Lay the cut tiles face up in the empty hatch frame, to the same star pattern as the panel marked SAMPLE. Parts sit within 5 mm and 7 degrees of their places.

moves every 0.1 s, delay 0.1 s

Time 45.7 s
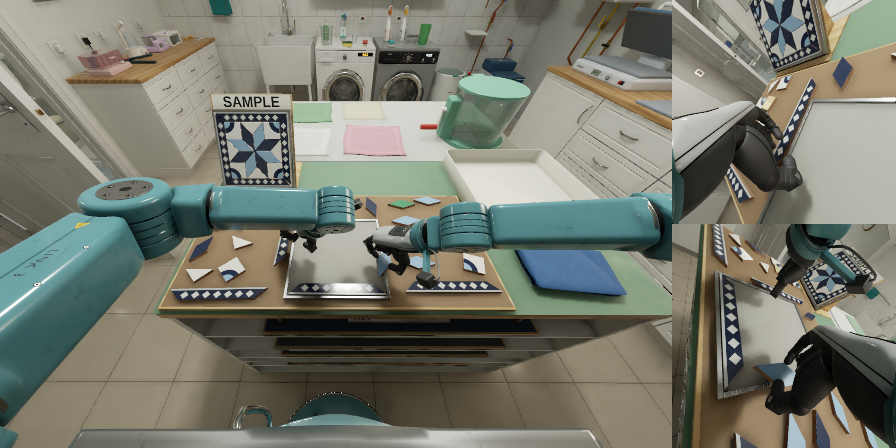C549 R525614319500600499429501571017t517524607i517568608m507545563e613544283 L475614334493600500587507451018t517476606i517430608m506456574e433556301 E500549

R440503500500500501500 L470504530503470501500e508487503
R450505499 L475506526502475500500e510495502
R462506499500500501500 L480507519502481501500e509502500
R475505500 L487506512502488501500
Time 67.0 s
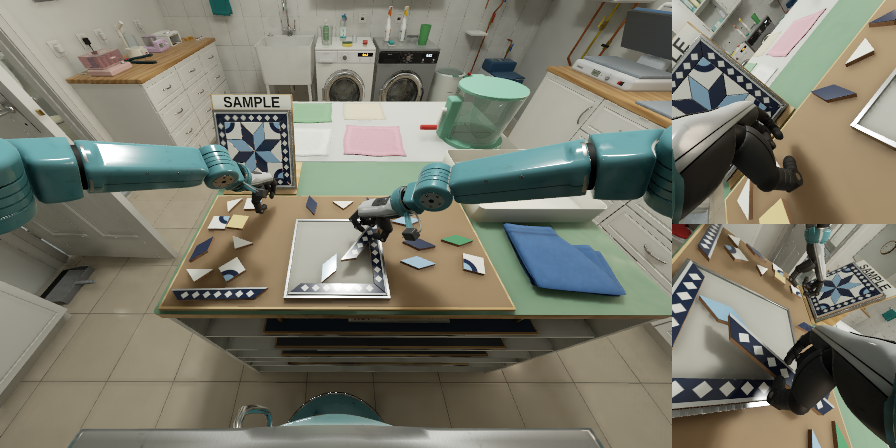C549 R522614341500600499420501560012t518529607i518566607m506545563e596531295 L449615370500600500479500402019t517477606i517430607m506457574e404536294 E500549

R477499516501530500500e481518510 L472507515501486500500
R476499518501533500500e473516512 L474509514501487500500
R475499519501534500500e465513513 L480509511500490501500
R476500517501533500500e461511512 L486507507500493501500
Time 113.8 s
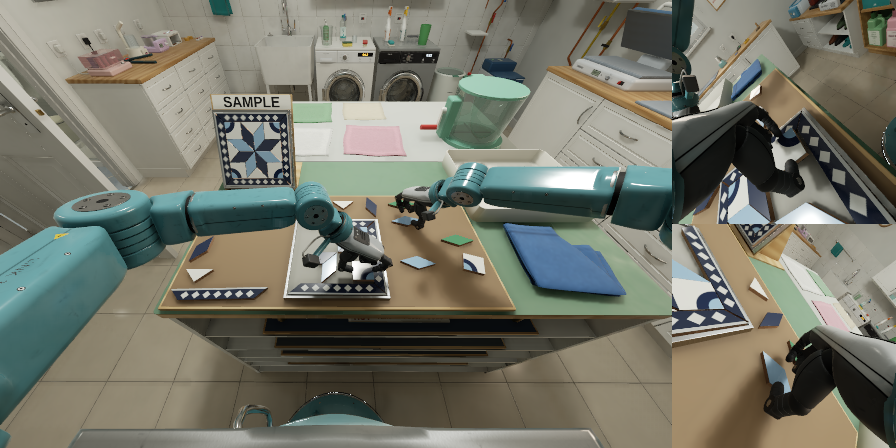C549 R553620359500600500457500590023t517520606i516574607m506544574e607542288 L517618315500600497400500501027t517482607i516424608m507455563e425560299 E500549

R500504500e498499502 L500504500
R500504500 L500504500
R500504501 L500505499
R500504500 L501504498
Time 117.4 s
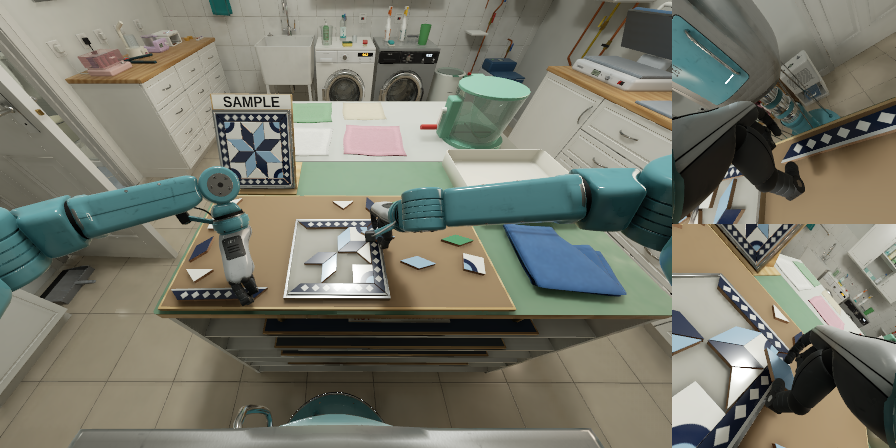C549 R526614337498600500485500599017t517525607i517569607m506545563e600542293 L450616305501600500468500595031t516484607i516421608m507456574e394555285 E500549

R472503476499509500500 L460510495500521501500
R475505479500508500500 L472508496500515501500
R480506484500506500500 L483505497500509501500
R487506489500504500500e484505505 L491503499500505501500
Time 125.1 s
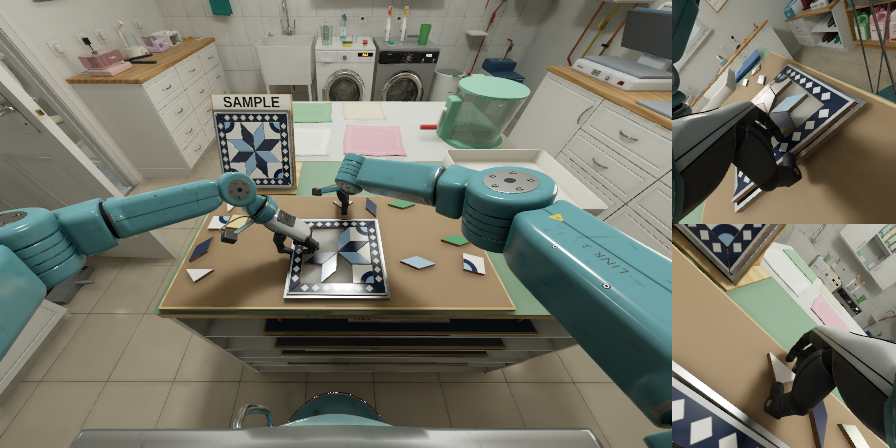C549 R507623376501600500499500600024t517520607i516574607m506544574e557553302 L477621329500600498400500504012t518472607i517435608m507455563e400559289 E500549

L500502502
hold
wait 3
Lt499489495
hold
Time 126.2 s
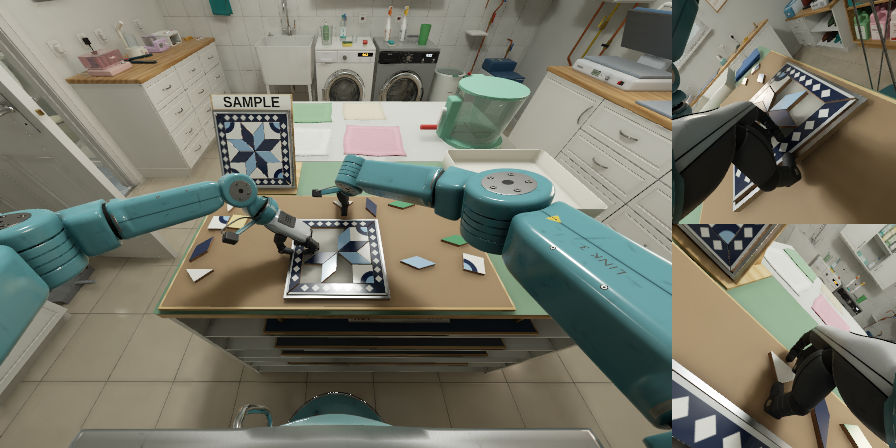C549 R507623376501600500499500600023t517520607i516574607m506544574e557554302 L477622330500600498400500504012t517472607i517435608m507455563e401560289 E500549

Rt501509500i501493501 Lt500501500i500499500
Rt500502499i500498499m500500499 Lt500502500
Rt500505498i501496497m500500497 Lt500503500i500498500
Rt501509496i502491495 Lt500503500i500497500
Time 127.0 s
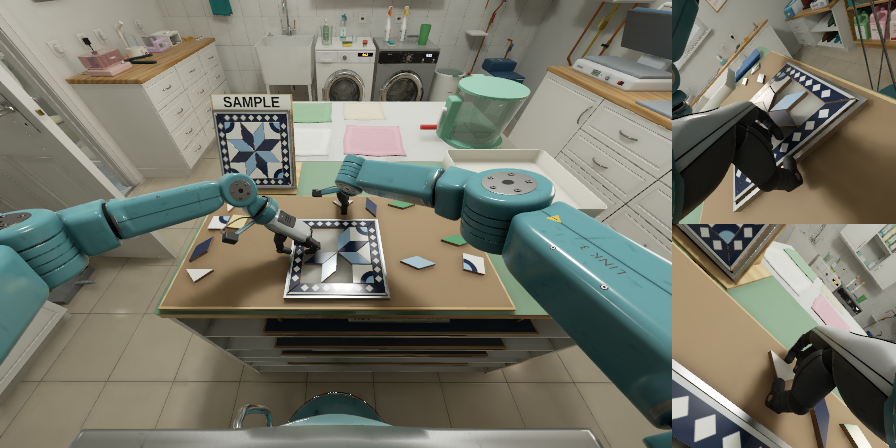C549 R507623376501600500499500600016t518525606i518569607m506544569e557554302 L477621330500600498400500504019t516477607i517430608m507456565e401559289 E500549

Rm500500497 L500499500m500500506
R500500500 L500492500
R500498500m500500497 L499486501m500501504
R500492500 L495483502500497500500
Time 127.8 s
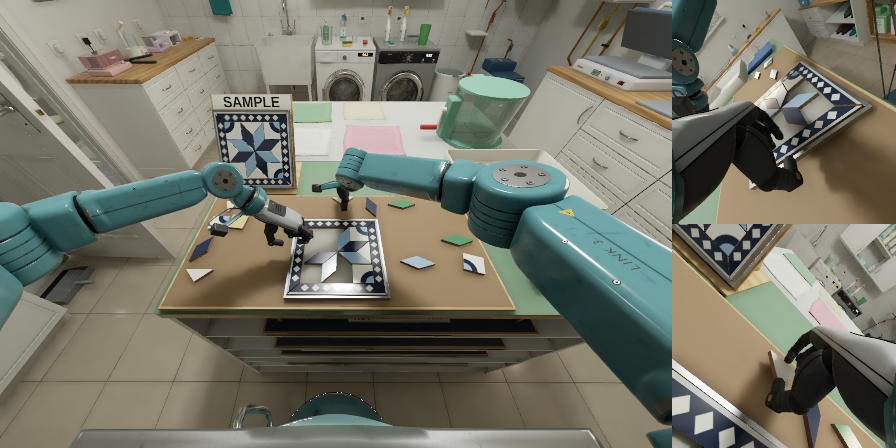C549 R506618375501600500496500600016t518526606i518570607m506544564e559551303 L471614333500600498401500489019t517477607i517430608m507456574e396555287 E500549

R490489479500480501500 L461500517500471500500
R487494473499475501500e523492499 L459500518500470501500
R486499470499472501500e520494499 L459500518500470501500
R486500470499470500500 L459500519501470500500
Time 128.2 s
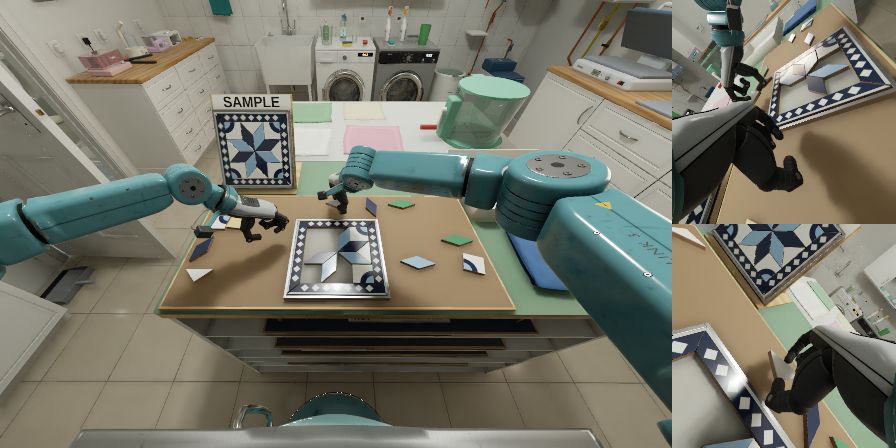C549 R502614366500600500466500594017t518526606i518570607m506545563e568548303 L455614340500600498413499450019t517477607i517430608m507456574e387552279 E500549

R486500470499470501500 L459500519501470500500
R485500469499470501500 L460500518501470501500
R485501469499470501500 L460500518500470501500
R485500469499470501500 L459502518500470501500
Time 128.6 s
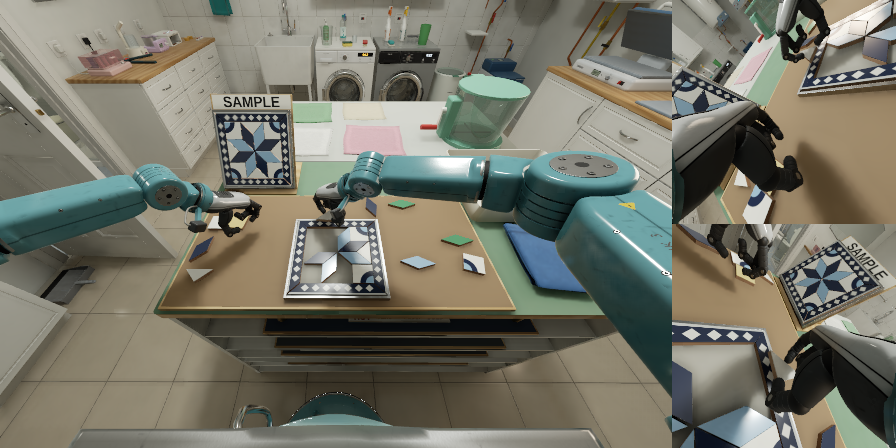C549 R496614353500600499430500571017t518526606i518570607m506545563e574547302 L438614347500600499442500418019t517477607i517430608m507456574e381550273 E500549

R485500470499471501500e501502499 L460505518500470501500e497498496
R485500469499471500500 L463508517501472501500
R486501470500471500500 L468509515501475501500
R487503472499472500500 L475509511500481500500
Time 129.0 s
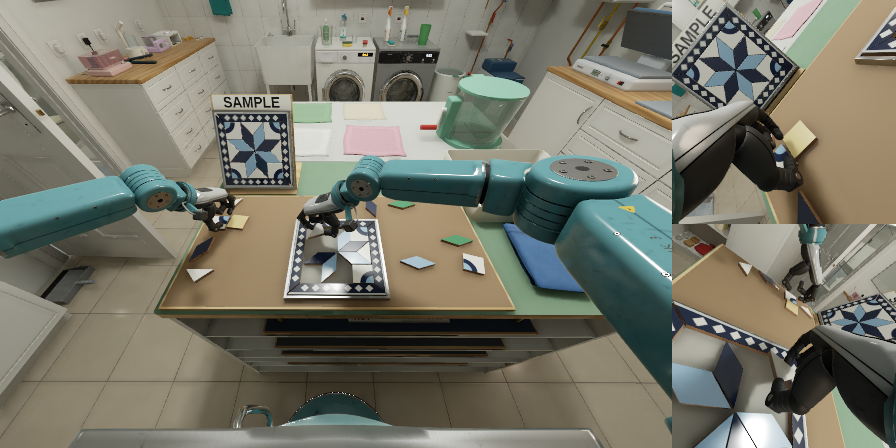C549 R489614340500600498407500536017t518526606i518570607m506545563e575549302 L422617355500600499480499402019t517477607i517430608m507456574e380550271 E500549

R488505476499476500500 L483508508500487500500
R491506481499482500500 L490505505500493501500
R494506487500487500500 L495502502500497501500
R497504493500492500500
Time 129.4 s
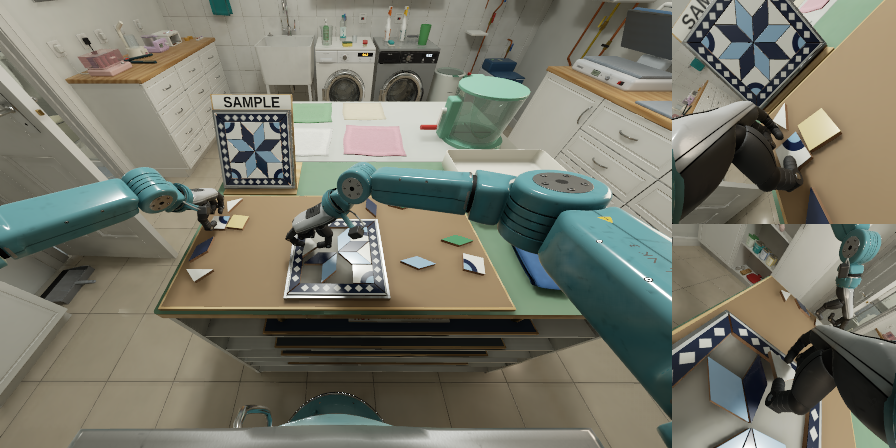C549 R485616331500600497400500506017t518526606i518569607m506545563e572554301 L415619358500600499497499400019t517477607i517430608m507456574e381552272 E500549

R498503496500496500500
hold
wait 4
L500501500500499500500t500503500i500497500
R501501502500500499500 L500502500t498508500i499492499
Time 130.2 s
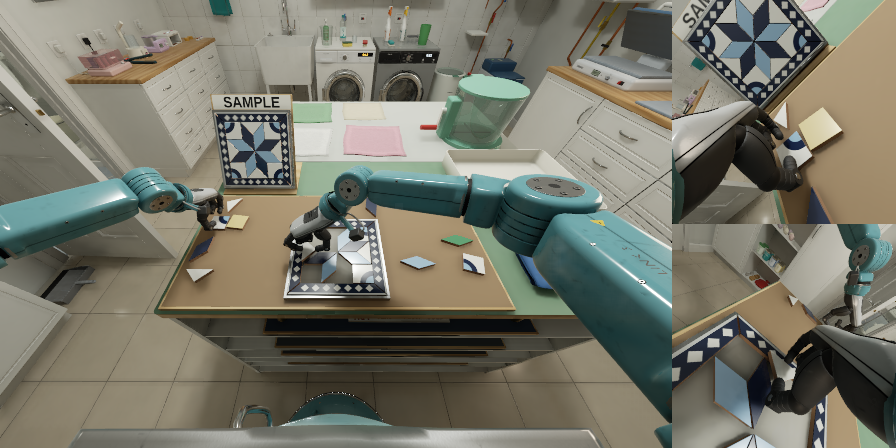C549 R484617330500600498400500501017t518526606i518569607m506545563e571555301 L415619358500600499497499400019t517477607i517430608m507456574e381552272 E500549

R502503503 L501503500
R501504502 L501503500501500499500t499505500
R500504500 L501504500i500498500
R500504500 L500504500
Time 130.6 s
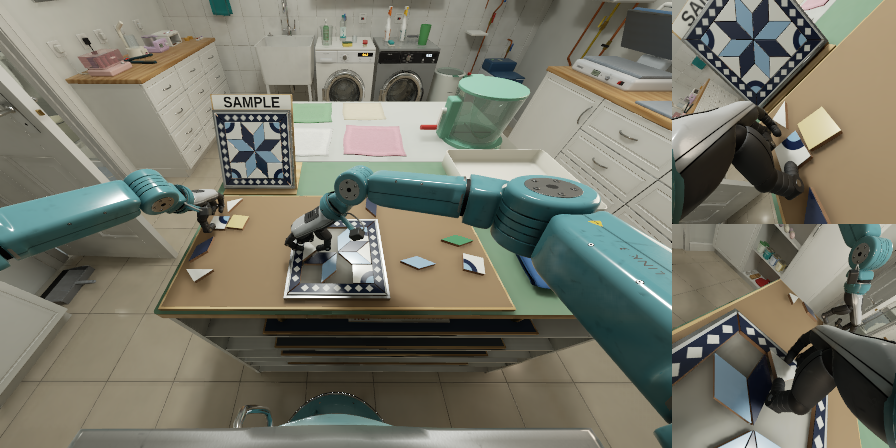C549 R485618330501600497400501501017t518526606i518569607m506545563e570556301 L415621358500600500498500400030t515484607i516422607m507456574e381553272 E500549

R500504500 L500503500
R500504499 L500503500
R499503498 L500504500
R500502498 L500504500
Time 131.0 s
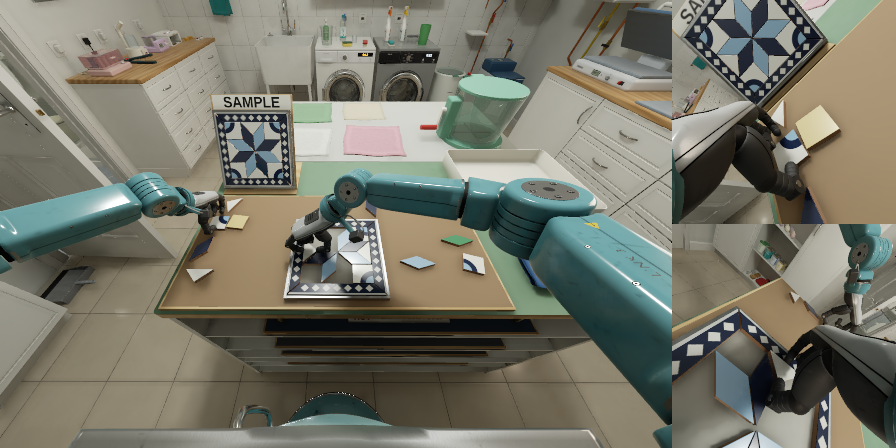C549 R485620330501600498400501501017t518526606i518569607m506545563e570557301 L415622358500600500498500400030t516484607i516422607m507456574e381553272 E500549

R500501499 L500503499
L500502499
L500501500
L500500500500499500500
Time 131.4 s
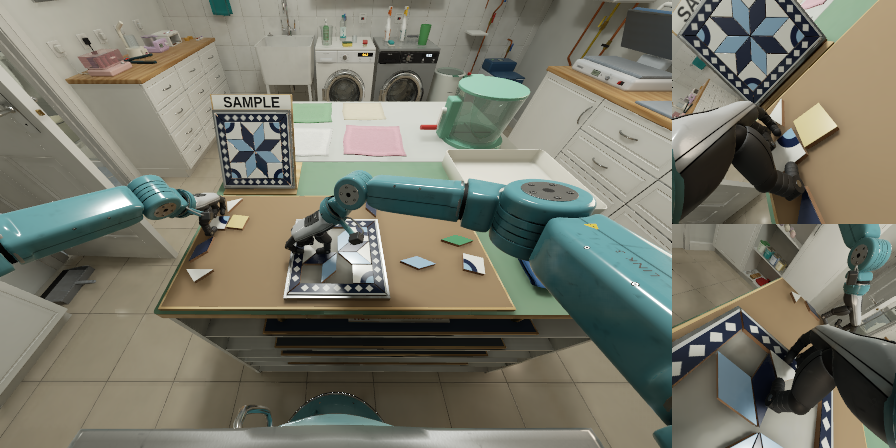C549 R485621330501600498400501501017t518526606i518569607m506545563e570557301 L415623358500600500498500400030t516484607i516422607m507456574e381554272 E500549

Ri501490497
L500500500
hold
hold
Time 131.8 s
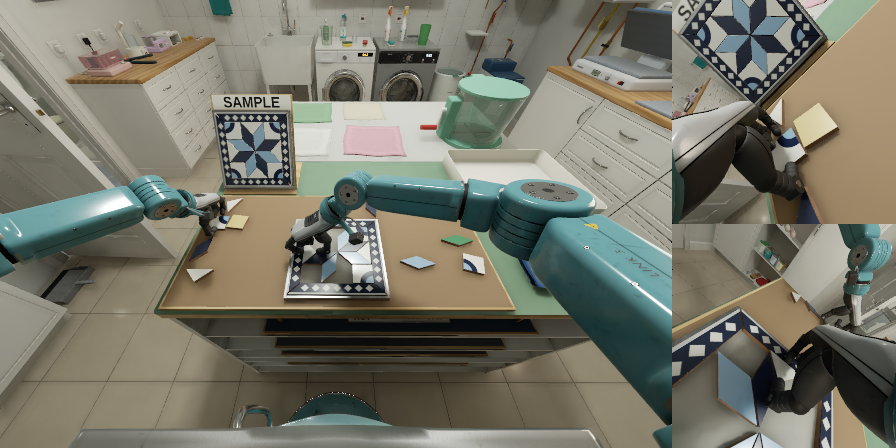C549 R485621330501600498400501501016t518526606i517570608m506545563e570557301 L415623358500600500499500400030t516484607i516422607m507456574e381554272 E500549

Rt501508497i501493497 Lt501497499i500503500
Rt500502499i500498499 Lt501495499i500505500
Rt500499500i500501500
Rt500498500i500502500 Lt499500500i500500501
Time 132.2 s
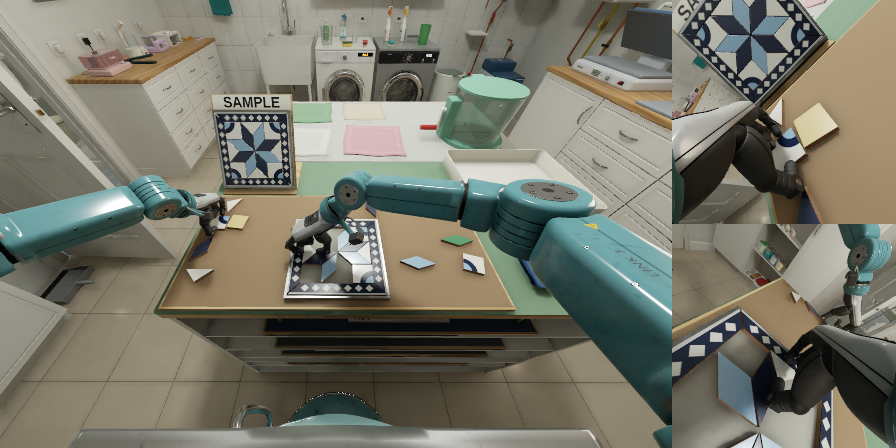C549 R485621330501600498400501501016t518526606i517570608m506545563e570557301 L415623358500600500499500400027t516482606i516424607m507456574e381554272 E500549

Rt500497500i500503500 Lt500496499i501504499m500500499
Rt499495500i499504500m500499503 Lt500491498i501508497m500500497
Rm500499504 Lt501488497i502511496
Lm500500497
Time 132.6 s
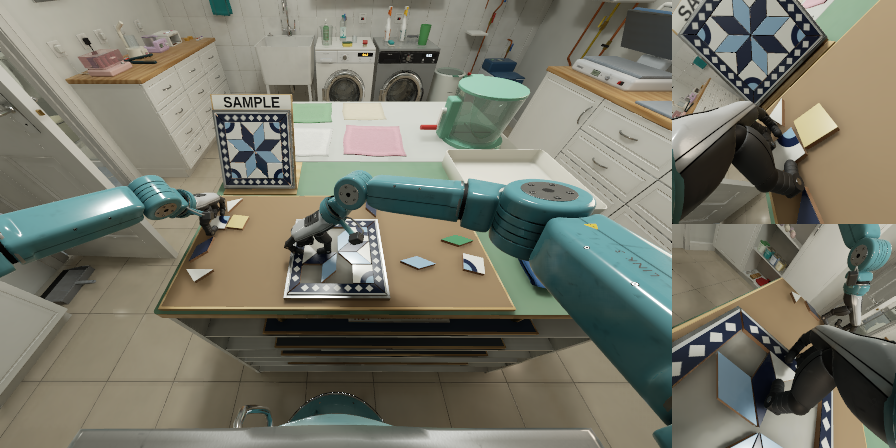C549 R485621330501600498400501501021t518523606i517572608m506545563e570557301 L415623358500600500499500400027t516482607i516424608m507456573e381554272 E500549

R500498500i500501500 Li502512496m500500497
R500492500 L500500500m500500497
R501486500m500500502e503488503 L500498500m500500497
R505485500500502500500m500500505 L500492500
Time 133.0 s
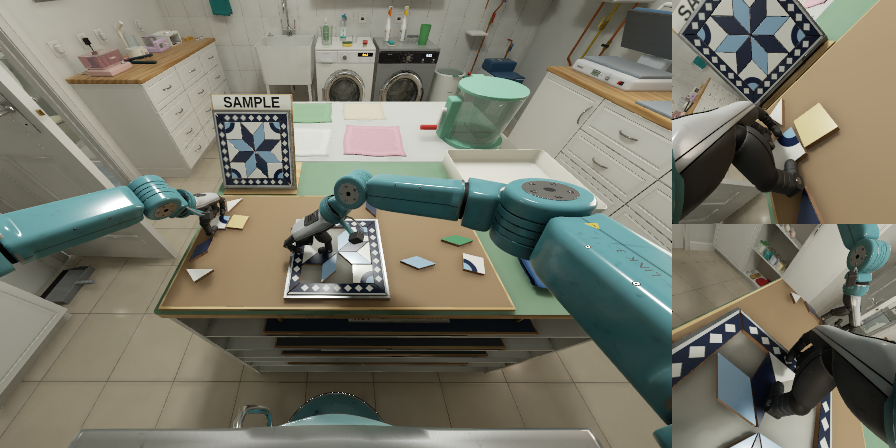C549 R485619330501600498400501501024t517520606i517574608m506544567e570556301 L415623358500600500499500400027t516482607i517424608m507456569e381554272 E500549

R511489499500506500500m500500506 L502487500m500500497
R521494499500511500500m500500505 L506484500501497500500
R531498497500516500500 L512484498500493500500
R539499497500521500500 L522487496500486500500m500499498e507496510
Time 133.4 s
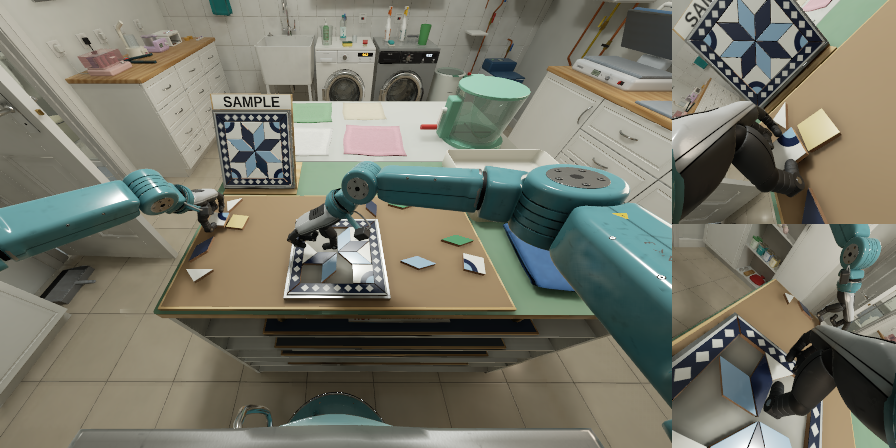C549 R489614329501600498400501509024t517520606i517574608m506544573e577551301 L416619357500600500500500400027t517482607i517424608m507456566e381552272 E500549

R543500496500523500500m500500501 L532490494500480500500
R545500496501524500500 L541494493500474500500
R545500495500524500500 L545498492500471500500
R545500496500525500500 L547500492500470500500
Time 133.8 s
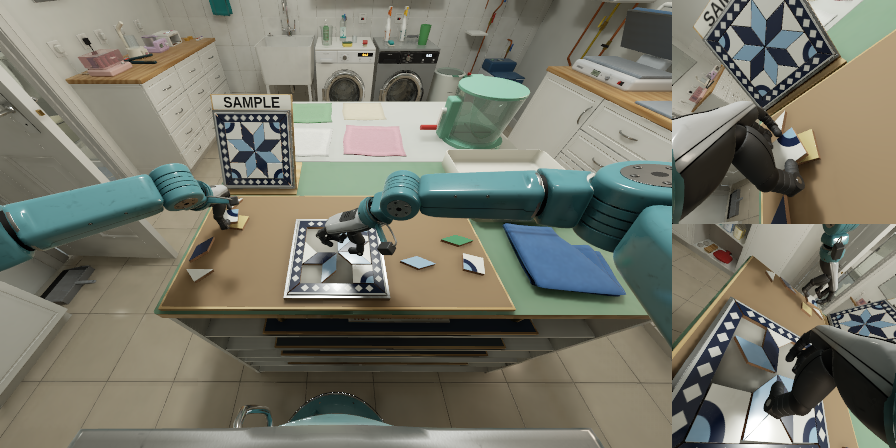C549 R506615328500600499408501540024t517520606i517574608m506544574e594547296 L428615355501600501527500404027t517481607i517424608m507455564e386553278 E500549

R545500496500525500500 L548500492500470500500e545511533
R545500496500525500500 L548501491500470500500e551510532
R545500497500524499500 L548501491500470500500
R545502497500524499500 L547501491500469500500
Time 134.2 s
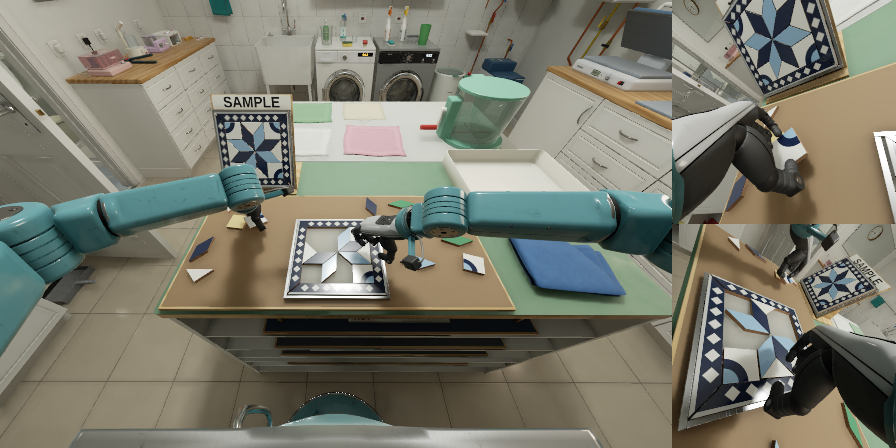C549 R525614326499600499428500569024t517520606i517574608m506544574e610548285 L448614352501600501565501424027t517481607i517424608m507455564e403558291 E500549

R544505496500524499500 L547500491500469500500e562509519
R541508496501522500500 L548500491500470500500e563498517
R536509497501519500500 L547500492500471500500e563489513
R527509498500515499500 L543502493501473500500e560487507
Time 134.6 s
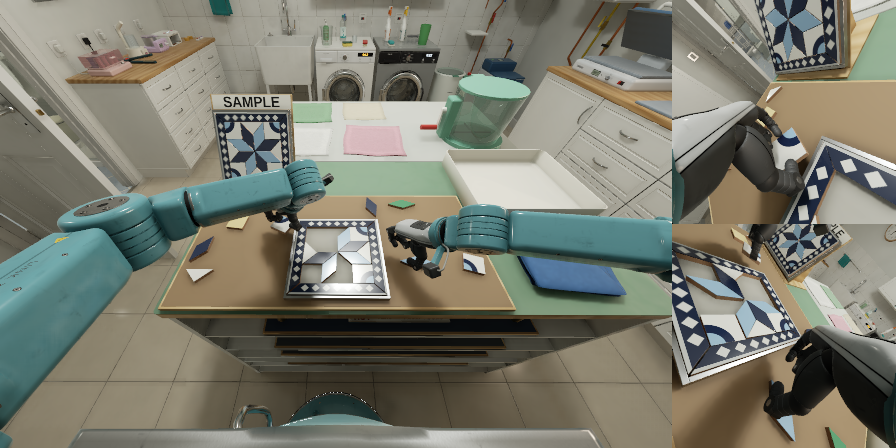C549 R543616325500600500455500589024t517520606i517574608m506544574e620550274 L468615348501600502591500459027t517481607i517424608m507455564e429561299 E500549

R518507499500511499500 L537504493501476500500e554489502
R510505499500506499500 L528506494500481500500e543494498
R506503499500503500500 L520505496500487500500e531498496
L511504498500493500500
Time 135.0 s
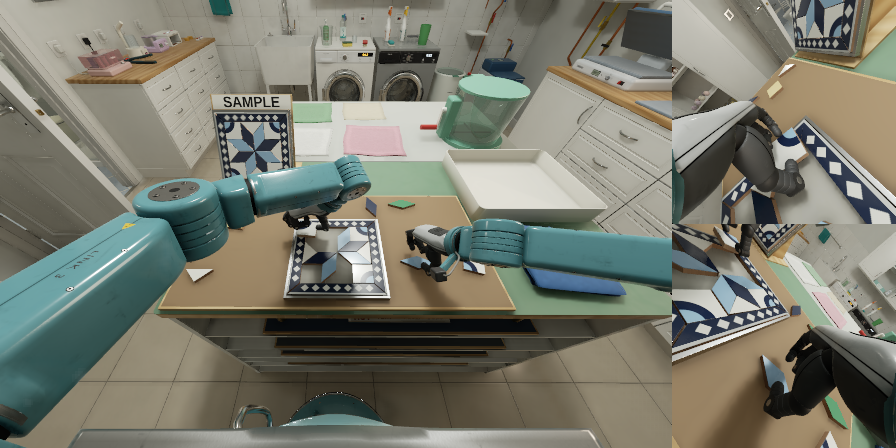C549 R552619324500600500470500596024t517520606i517574608m506544574e623551269 L483616345500600502600500492027t517481607i517424608m507455564e451557301 E500549

L505502499500497500500
hold
hold
hold
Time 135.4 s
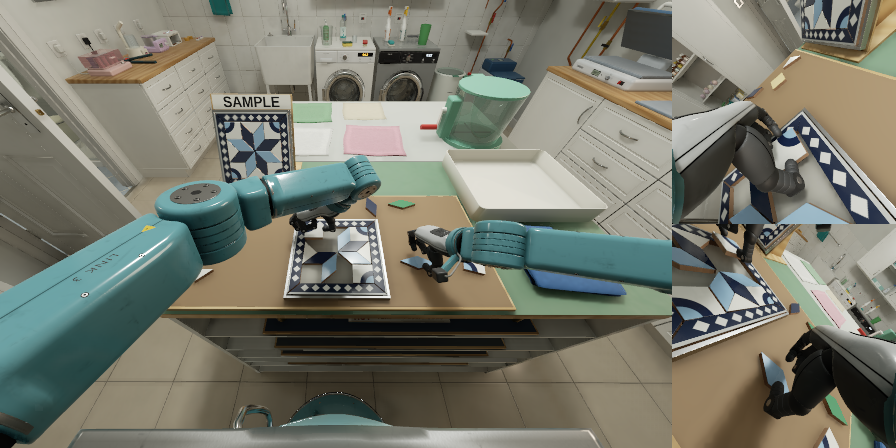C549 R553619324500600500471500596024t517520606i517574608m506544574e624551269 L486617345499600502600501499027t517481607i517424608m507455564e457557300 E500549

L500500500
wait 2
L500500500501500499500
R500502500 L501501500503499499500
R499504499499500500500 L502502499504499499500
R499505499 L502503499
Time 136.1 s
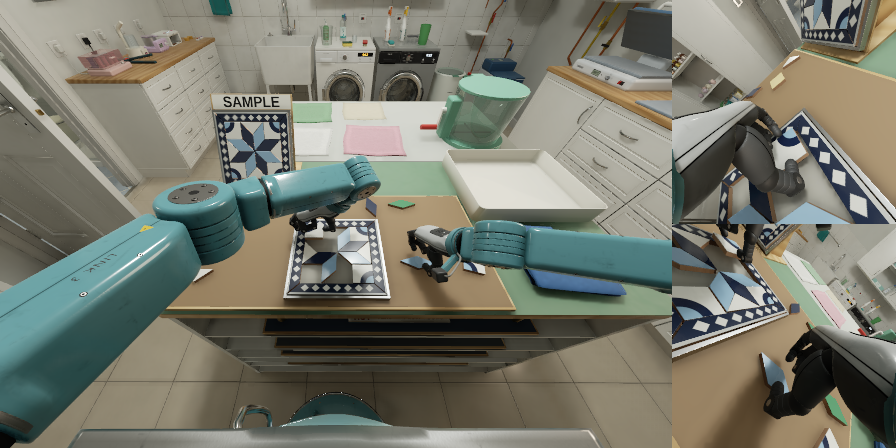C549 R553619324500600500471500596024t517520606i517574608m506544574e623552269 L487617345500600504600500499027t517481607i517424608m507455564e456557300 E500549

R500505500 L501503500
R501505500 L500504500
R501505500 L500504500
R500505500 L499504501
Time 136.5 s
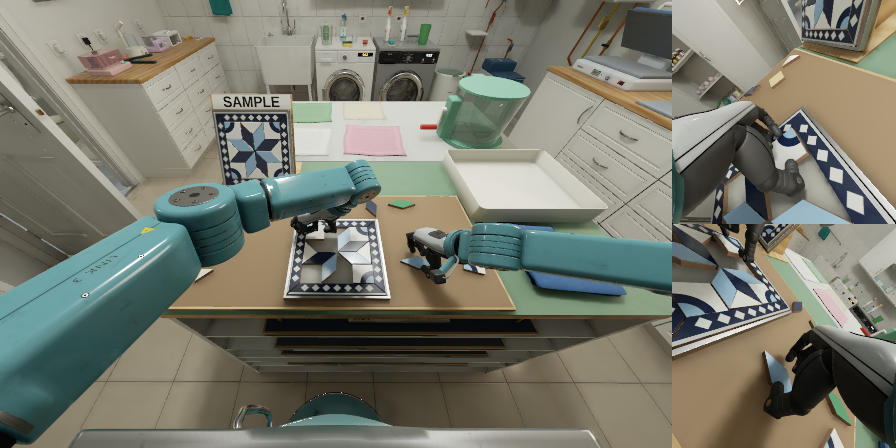C549 R552621324500600499471501596024t517520606i517574608m506544574e623552269 L487619344501600506600499500027t517481607i517424608m507455564e455558299 E500549

R500505500 L499504502
hold
hold
hold
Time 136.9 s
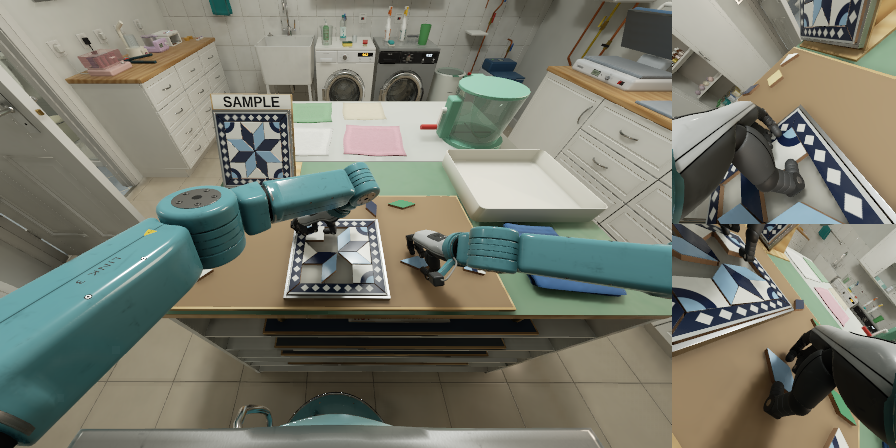C549 R553623324500600499471501596024t517520606i517574608m506544574e623553269 L487620345501600506600499500027t517481607i517424608m507455564e456559299 E500549

L499500500
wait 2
Rt500501500i500499500 Lm500500499
Rt500506500i500494500 Lt500495499i501506499
Rt501511500i501488500 Lt500501500i500500501m500500501
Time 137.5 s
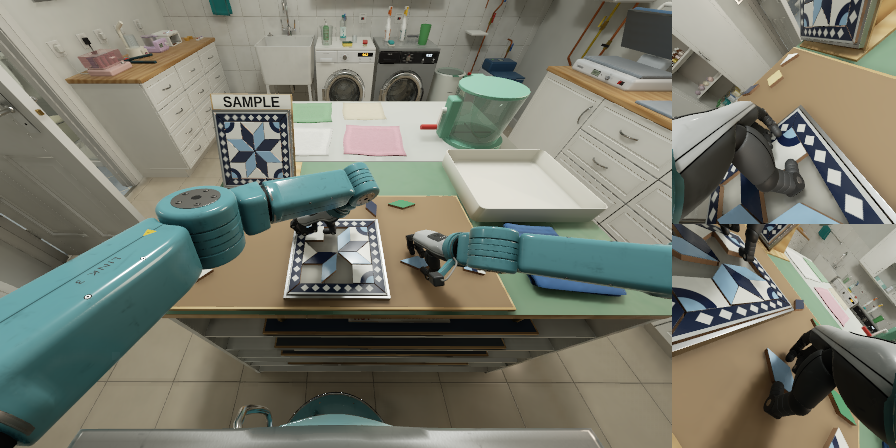C549 R553623324500600499471501596023t517521606i517574608m506544574e623553269 L487620345501600506600499500027t517481607i517424608m507455563e456559299 E500549

Rt500502500i500498499 Li500499500m500500501
Rt500504499i501497498m500500498 Lt499502501i499498500
Rt500508496i501493495m500500497 Lt500502501i500497500
Rt501510496i502491496m500500497 Li500498500
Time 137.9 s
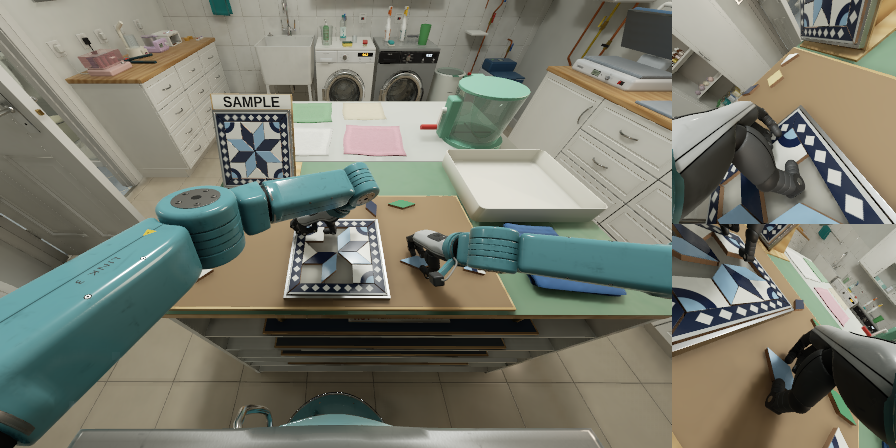C549 R553623324500600499471501596017t517525607i517570607m506544573e623553269 L487620345501600506600499500029t516483608i516423608m507455564e456559299 E500549

Rt501511496i502490496m500500497
Rm500500497 Li500499500
Rm500500497 L500496500
R500499500m500500497 L500489500
R500495500e500495501 L497485502m500501503
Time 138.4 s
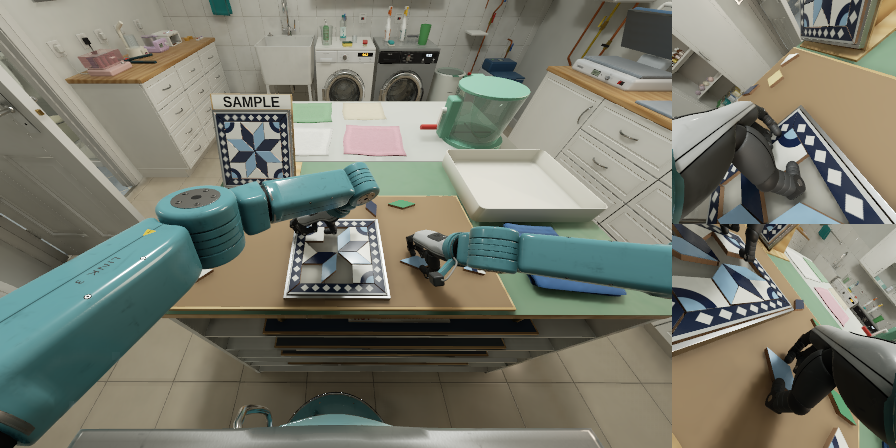C549 R553623324500600499471501596017t517525606i518570607m506544569e623553269 L487620345501600506600499500031t517484608i516421608m507455564e455558299 E500549

R500489500m500500497e501492501 L492486504500501500500t499500499m500500506
R497486500 L481491509500504500500i499501500m500501507
R492485501500501500500m500500497 L469496514499506500500m500500506
R482485503500502500500 L458499520499507500500m500500504
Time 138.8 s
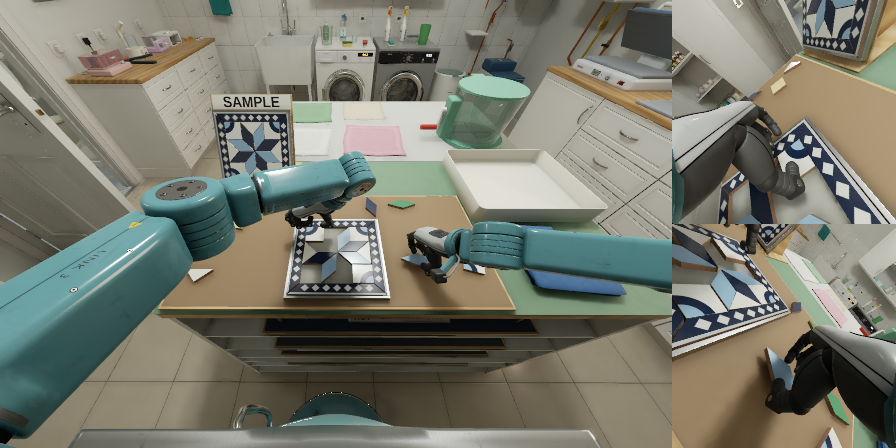C549 R552620324500600500471500596016t517525607i518570607m506544566e623551269 L483614347501600507600499497031t516484607i516421608m507456569e451556301 E500549

R472487505500504500500 L451500524499508500500m500500503e463492503
R463492507500505500500m500501499 L448500525499509501500e463491501
R456497508500506501500 L447500525498509501500e465492498
R453500508500506501500 L447500525498510500500e466494497
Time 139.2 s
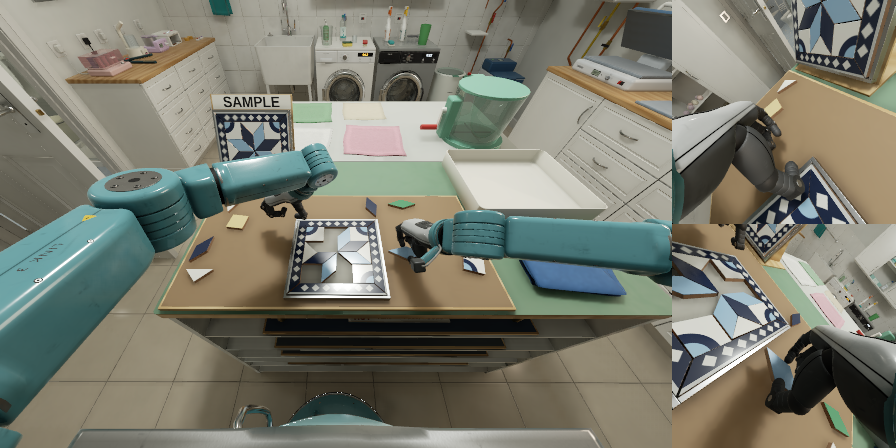C549 R542614326500600500476500597017t517525607i518570607m506544564e616552278 L464614356501600505599500486030t516484607i516422608m507456574e436553302 E500549

R453500508500507500500 L447500525499510500500e469494496
R452499508500507500500 L447501525499509501500e474496495
R452499508501506501500 L447502525499509501500e478497495
R453500508501506501500 L449506524500509501500e482500496
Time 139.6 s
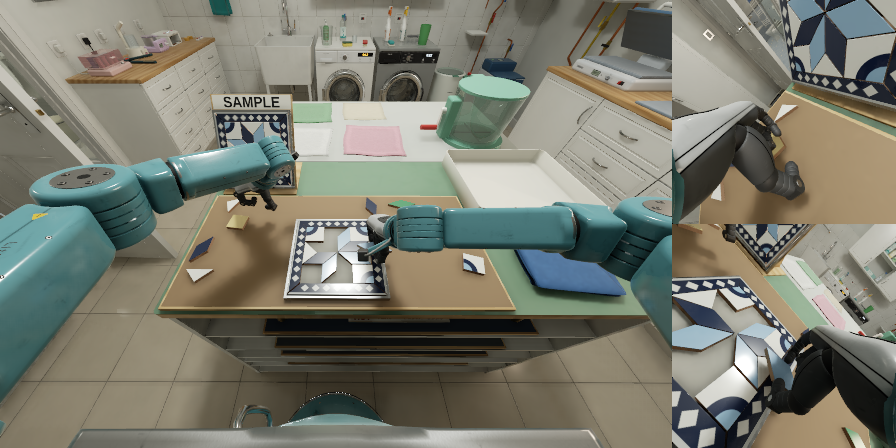C549 R522614329499600499486501599017t517525607i518570607m506545563e598556292 L442615366501600502596500473030t516484607i516422608m507456574e424551301 E500549

R453500508501506501500 L453508522500508501500
R455501507500506501500 L462509517500506500500
R459504506500506500500e455504509 L473508513500505500500
R467506505500505500500 L484506508
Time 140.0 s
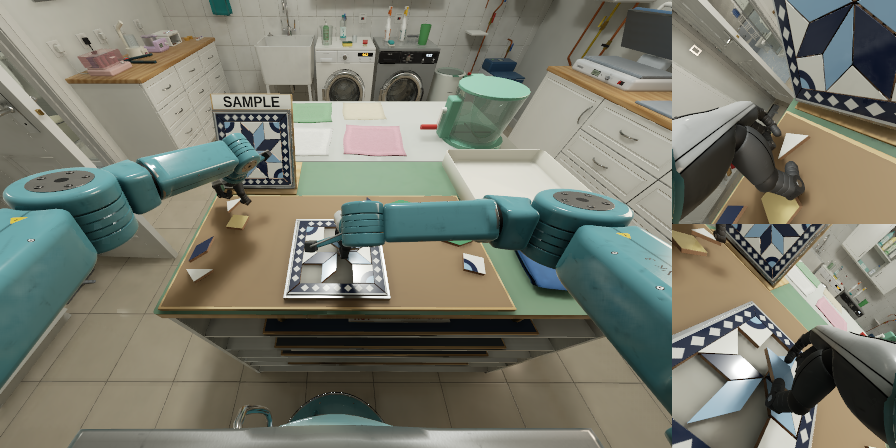C549 R503614332498600500494500600017t517525607i518570607m506545563e578559299 L423617375500600500592500462030t516484607i516422608m507456574e419552299 E500549

R476506504501503501500 L492504505500502501500
R485506503501502501500 L497502502
R492503502
R496501501
